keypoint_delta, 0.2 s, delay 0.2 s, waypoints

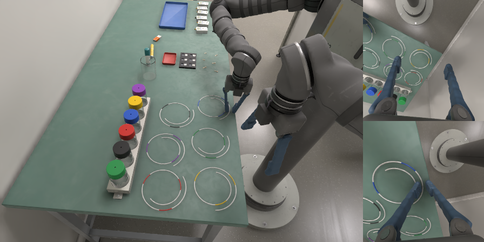R 237 677 638, 0 100 0, 99 0 -16, 13. L 215 460 303, 0 100 0, 24 0 -97, 124. Camera 1490, 3 77 64, 100 -3 0

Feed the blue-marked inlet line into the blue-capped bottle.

R535501497504500497496500504 L500500500
